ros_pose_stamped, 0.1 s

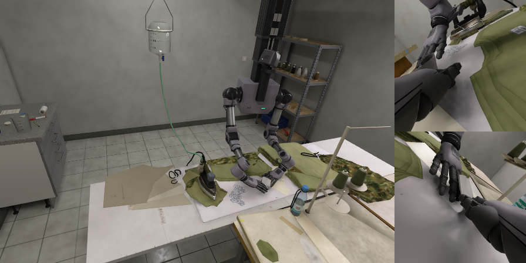R 519 -81 779, 3 17 -98, 16 97 17, 29, tips 55 104 74, 30 143 96, 5 153 102, -20 144 97, -44 122 85. L 412 91 758, 0 -24 -97, -55 81 -20, 29, tips 56 -104 74, 30 -141 100, 5 -154 101, -20 -145 96, -44 -123 85. Base. Camera 1617 -643 1890, -86 10 -50, 8 99 7
right_pose: {position: {x: 0.5193, y: -0.0815, z: 0.7791}, orientation: {x: 0.082, y: 0.993, z: 0.086, w: 0.010}}
right_gripper: {position: 0.0293}
right_thumb: {thumb_x: 0.0555, thumb_y: 0.1038, thumb_z: 0.0742}
right_index: {index_x: 0.0303, index_y: 0.1429, index_z: 0.0964}
right_middle: {middle_x: 0.0050, middle_y: 0.1533, middle_z: 0.1022}
right_ring: {ring_x: -0.0201, ring_y: 0.1443, ring_z: 0.0974}
right_little: {little_x: -0.0443, little_y: 0.1221, little_z: 0.0854}
left_pose: {position: {x: 0.4123, y: 0.0905, z: 0.7585}, orientation: {x: 0.284, y: -0.951, z: 0.113, w: 0.035}}
left_gripper: {position: 0.0286}
left_thumb: {thumb_x: 0.0556, thumb_y: -0.1038, thumb_z: 0.0743}
left_index: {index_x: 0.0300, index_y: -0.1409, index_z: 0.1001}
left_middle: {middle_x: 0.0050, middle_y: -0.1540, middle_z: 0.1012}
left_ring: {ring_x: -0.0202, ring_y: -0.1452, ring_z: 0.0963}
left_little: {little_x: -0.0445, little_y: -0.1229, little_z: 0.0847}
base: {forward: 0.0000, left: 0.0000, turn_left: 0.000}

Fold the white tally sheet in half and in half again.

right_pose: {position: {x: 0.5097, y: -0.0753, z: 0.7751}, orientation: {x: 0.082, y: 0.993, z: 0.087, w: 0.009}}
right_gripper: {position: 0.0294}
right_thumb: {thumb_x: 0.0556, thumb_y: 0.1037, thumb_z: 0.0744}
right_index: {index_x: 0.0303, index_y: 0.1425, index_z: 0.0969}
right_middle: {middle_x: 0.0050, middle_y: 0.1532, middle_z: 0.1023}
right_ring: {ring_x: -0.0204, ring_y: 0.1441, ring_z: 0.0975}
right_little: {little_x: -0.0445, little_y: 0.1220, little_z: 0.0850}
left_pose: {position: {x: 0.4103, y: 0.0917, z: 0.7550}, orientation: {x: 0.286, y: -0.952, z: 0.102, w: 0.042}}
left_gripper: {position: 0.0255}
left_index: {index_x: 0.0301, index_y: -0.1405, index_z: 0.0994}
left_middle: {middle_x: 0.0050, middle_y: -0.1506, middle_z: 0.1048}
left_ring: {ring_x: -0.0192, ring_y: -0.1403, ring_z: 0.1023}
left_little: {little_x: -0.0442, little_y: -0.1239, little_z: 0.0840}
base: {forward: 0.0002, left: -0.0001, turn_left: 0.000}
